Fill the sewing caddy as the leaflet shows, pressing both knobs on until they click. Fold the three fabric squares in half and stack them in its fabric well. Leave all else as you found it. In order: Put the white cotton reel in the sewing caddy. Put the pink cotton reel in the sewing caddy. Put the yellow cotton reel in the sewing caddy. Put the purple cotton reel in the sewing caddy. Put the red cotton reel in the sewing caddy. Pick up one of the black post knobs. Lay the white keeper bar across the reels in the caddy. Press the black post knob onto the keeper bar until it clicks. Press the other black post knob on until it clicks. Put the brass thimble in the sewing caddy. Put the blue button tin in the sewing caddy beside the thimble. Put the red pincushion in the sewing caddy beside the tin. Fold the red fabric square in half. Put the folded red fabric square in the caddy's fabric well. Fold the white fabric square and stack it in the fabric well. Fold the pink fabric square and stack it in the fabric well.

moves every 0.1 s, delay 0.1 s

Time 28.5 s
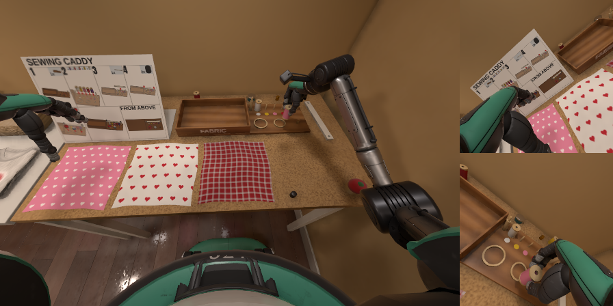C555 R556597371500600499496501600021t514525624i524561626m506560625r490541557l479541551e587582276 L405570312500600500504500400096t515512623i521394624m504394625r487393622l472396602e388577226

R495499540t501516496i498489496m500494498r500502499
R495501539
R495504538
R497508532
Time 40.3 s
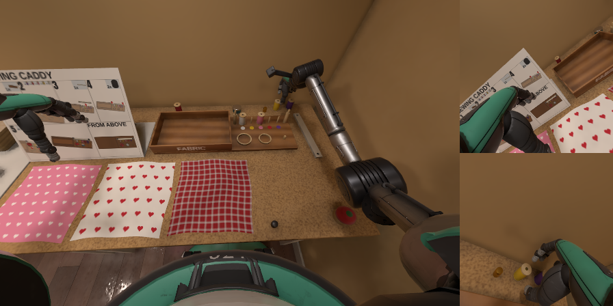C555 R557603397499599515518485597051t515517624i524577625m506588625r490540566l479539559e575579286 L405570312500600500504500400096t515512623i521394624m504394625r487393622l472396602e388577227

R500500503499515502500m500491500
R499500503499515502500
R499500503500515502500
R500500503500515502500
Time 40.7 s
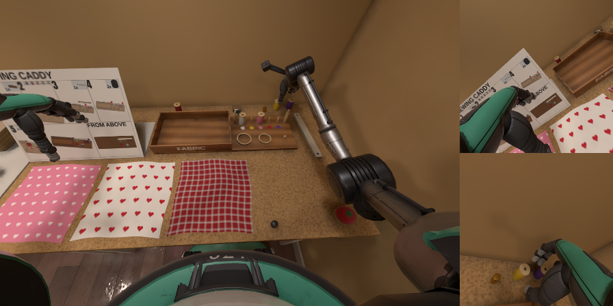C555 R557603398499599514540488591045t515517624i524577625m506577625r490540566l479539559e571578288 L405570312500600500504500400096t515512623i521394624m504394625r487393622l472396602e388577226

R500501503500515501500
R500501504500515501500e492490509
R499502504500515502500e495487510
R501501505500515502500e492487511
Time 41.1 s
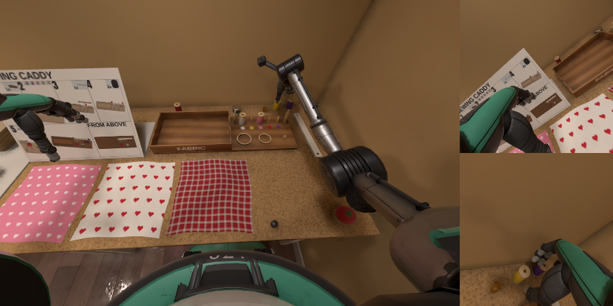C555 R557604400500599514559489580045t515517624i524577625m506577625r490540566l479539559e566575291 L405570312500600500504500400096t515512623i521394624m504394625r487393622l472396602e388577226

R500502505500514502500e488488510
R499502504500512502500
R499500503500509501500
hold
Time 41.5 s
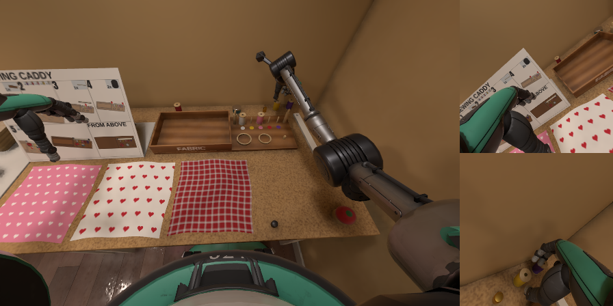C555 R557605402500599514574491566045t515517624i524577625m506577625r490540566l479539559e562570295 L405570312500600500504500400096t515512623i521394624m504394625r487393622l472396602e388577226

hold
R501500499500500500500
hold
hold
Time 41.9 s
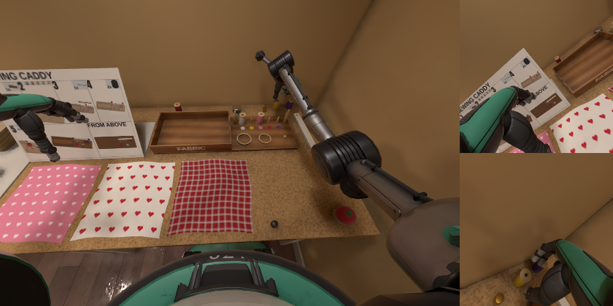C555 R557605402500599514576491565045t515517624i524577625m506577625r490540566l479539559e560569296 L405570312500600500504500400096t515512623i521394624m504394625r487393622l472396602e388577226

hold
R500501501
R500503502499500500500
R500504503498500500500
R500504503498500500500
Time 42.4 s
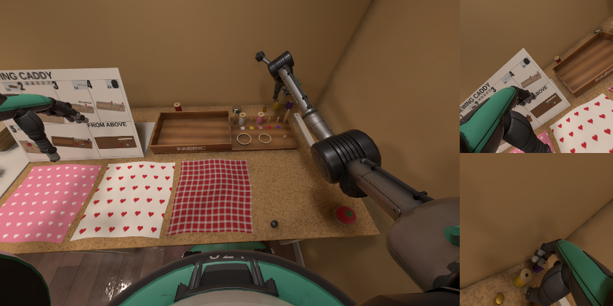C555 R557606402500599513576492565045t515517624i524577625m506577625r490540566l479539559e560568297 L405570312500600500504500400096t515512623i521394624m504394625r487393622l472396602e388577226

R499505503498500500500
R500505503
R500505502498500500500
R500505501
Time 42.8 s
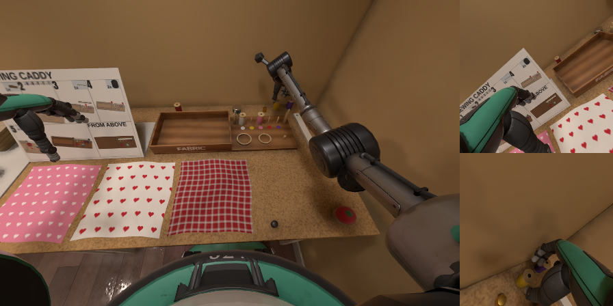C555 R557608403500599510576493565045t515517624i524577625m506577625r490540566l479539559e558565298 L405570312500600500504500400096t515512623i521394624m504394625r487393622l472396602e388577226

R500504501
R500505500
R500506500
R500506500
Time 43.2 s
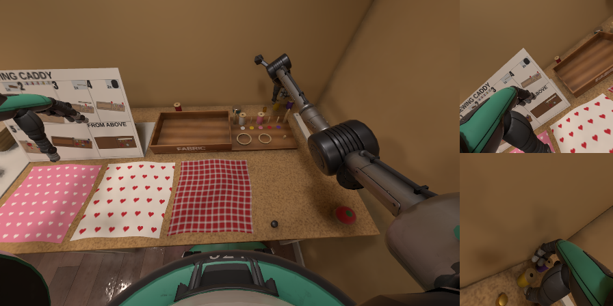C555 R557610404500600509576494565045t515517624i524577625m506577625r490540566l479539559e557564299 L405570312500600500504500400096t515512623i521394624m504394625r487393622l472396602e388577226

R500506500
R500505500
R500506500
R500506500
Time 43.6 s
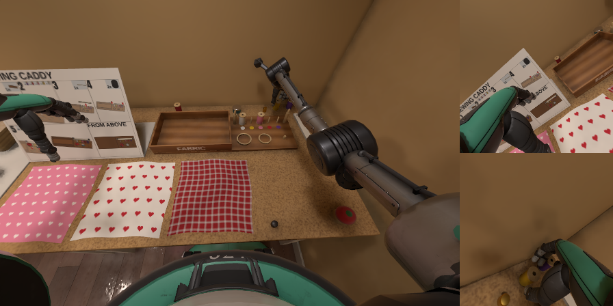C555 R557613404500600509576494565045t515517624i524577625m506577625r490540566l479539559e557564299 L405570312500600500504500400096t515512623i521394624m504394625r487393622l472396602e388577226

R500505500
R501505500
R501504500
hold
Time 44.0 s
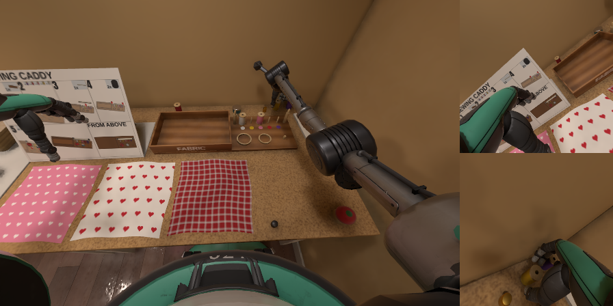C555 R557616404500600509576494565045t515517624i524577625m506577625r490540566l479539559e556564299 L405570312500600500504500400096t515512623i521394624m504394625r487393622l472396602e388577226

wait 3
Rt500504500i500496500m500496500
Ri500495500
Rt500504500i500495500m500496500
Rt500504500i500495500m500496500
Rt500504500i500495500m500496500
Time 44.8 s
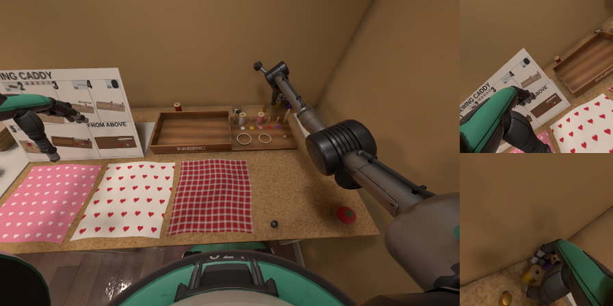C555 R557616404500600509576494565037t515520624i524572625m506573625r490540566l479539559e556564299 L405570312500600500504500400096t515512623i521394624m504394625r487393622l472396602e388577226

Rt500504500i500495500m500496500
Rt500504500i500495500m500496500
Rt500504500i500495500m500496500
Rt500505500i500495500m500496500
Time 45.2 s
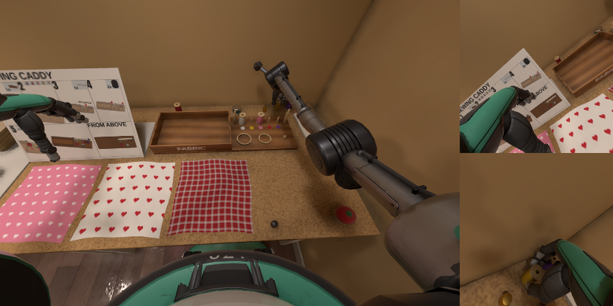C555 R557616404500600509576494565027t515525624i524566625m506568625r490540566l479539559e556564299 L405570312500600500504500400096t515512623i521394624m504394625r487393622l472396602e388577226

Rt500501500i500499500m500496500
Rm500495500
Rt501506498i499497499m500499499
Rt501513497i499494498m500498498r500500497l500500498
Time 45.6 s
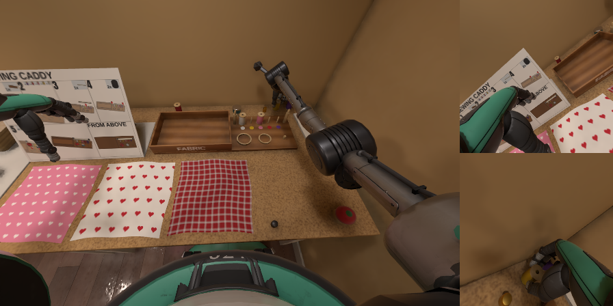C555 R557616404500600509576494565024t515525625i524564626m506564625r490540566l479539559e556564299 L405570312500600500504500400096t515512623i521394624m504394625r487393622l472396602e388577226

Rt501513497m500498498l501500497
Rm500496499r500500497
R500497499i499493499r500500497l501501497
R500491498r500500497
